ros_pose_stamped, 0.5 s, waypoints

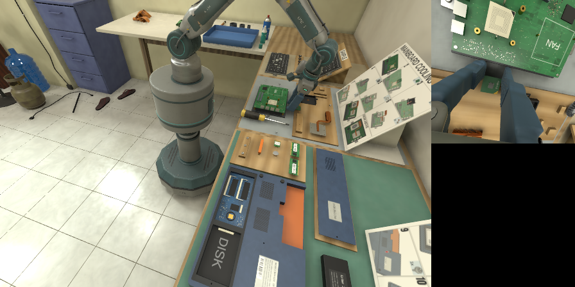R 557 -148 842, -17 15 -97, 18 98 12, 33. Base. Camera 321 -961 1360, -9 69 -72, 99 15 2
pose: {position: {x: 0.5566, y: -0.1483, z: 0.8418}, orientation: {x: -0.083, y: -0.990, z: -0.069, w: 0.093}}
gripper: {position: 0.0335}
base: {forward: 0.0000, left: 0.0000, turn_left: 0.000}

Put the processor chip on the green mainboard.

pose: {position: {x: 0.5558, y: -0.1483, z: 0.8563}, orientation: {x: -0.083, y: -0.990, z: -0.069, w: 0.093}}
gripper: {position: 0.0307}
base: {forward: -0.0001, left: 0.0000, turn_left: 0.000}
